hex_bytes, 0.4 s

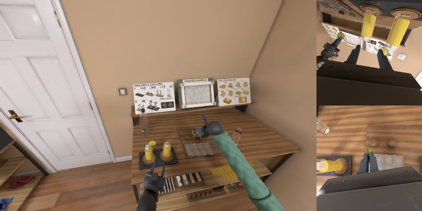R 286 594 591, -21 77 61, 94 -1 34, 6. L 4 652 367, 27 14 95, -96 0 28, 50. Base. Camera 803, 0 51 86, 100 0 0

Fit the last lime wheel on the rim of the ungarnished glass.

88F5E67A9A7680651CFFF8008008008008008008AA800800800
